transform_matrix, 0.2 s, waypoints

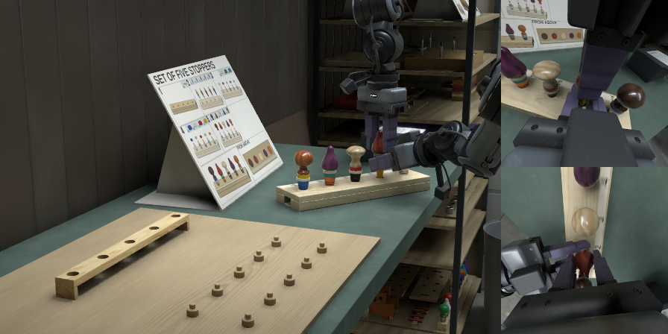R 397 -139 102, -1 0 -100, 78 -63 -1, 34. L 395 -138 63, 69 -62 -36, -67 -74 0, 23. Base. Camera 370 1478 439, 18 -96 -23, -98 -18 -1
right matrix: 0.629 0.778 -0.007 0.397 0.778 -0.629 0.001 -0.139 -0.004 -0.006 -1.000 0.102; gripper: 0.034
left matrix: 0.269 -0.667 0.695 0.395 -0.238 -0.745 -0.623 -0.138 0.933 0.002 -0.359 0.063; gripper: 0.023
base: 0.000 0.000 0.000

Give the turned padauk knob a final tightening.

right matrix: 0.649 0.761 0.001 0.396 0.761 -0.649 0.003 -0.139 0.003 -0.001 -1.000 0.103; gripper: 0.000
left matrix: 0.269 -0.666 0.695 0.395 -0.239 -0.746 -0.622 -0.138 0.933 0.001 -0.360 0.063; gripper: 0.000
